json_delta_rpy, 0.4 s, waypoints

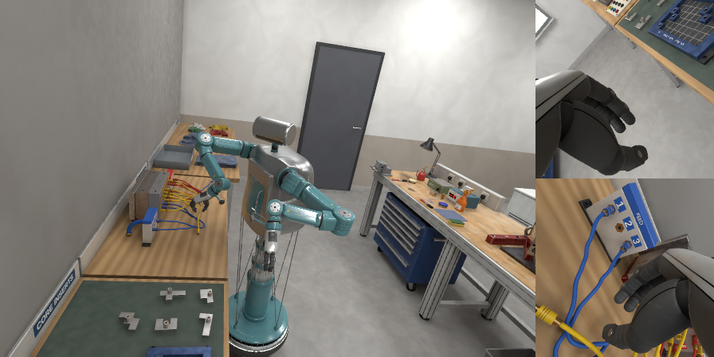R 379 -139 150, -6 -35 -94, 98 -22 2, 28, tips 15 26 124, 21 68 125, 4 68 125. L 274 507 236, 0 0 -100, -34 -94 0, 28, tips 15 -25 124, 21 -69 125, 4 -69 125. Base. Camera 795 1383 989, -44 -82 -36, -90 42 14

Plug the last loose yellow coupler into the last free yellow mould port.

{"right": {"position": {"x": 0.0, "y": 4.0, "z": -110.8}, "thumb": {"thumb_x": -0.1, "thumb_y": 0.0, "thumb_z": 0.0}, "index": {"index_x": 0.1, "index_y": -0.1, "index_z": -0.2}, "middle": {"middle_x": 0.0, "middle_y": -0.1, "middle_z": 0.0}}, "left": {"position": {"x": 0.2, "y": -0.8, "z": 0.5}}, "base": {"forward": 0.0, "left": -0.1, "turn_left": 0.0}}
